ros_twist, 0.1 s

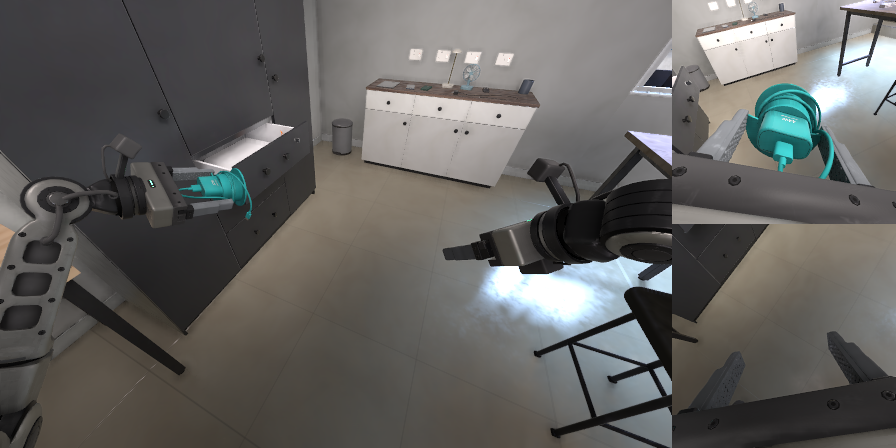R 425 -207 320, 56 26 -79, 42 -91 0, 94. L 497 287 360, 74 -58 -35, -67 -66 -34, 78. Base. Head 6 42. Camera 125 8 624, 74 7 -67, 10 -100 0

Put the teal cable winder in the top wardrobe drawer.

right_twist: {linear: {x: 0.000, y: 0.000, z: 0.000}, angular: {x: 0.00, y: 0.00, z: 0.00}}
right_gripper: {position: 0.094}
left_twist: {linear: {x: 0.000, y: 0.000, z: 0.000}, angular: {x: 0.00, y: 0.00, z: 0.00}}
left_gripper: {position: 0.068}
cmd_vel: {linear: {x: 0.081, y: 0.000}, angular: {z: 0.02}}
head: {pan: 0.00, tilt: 0.00}
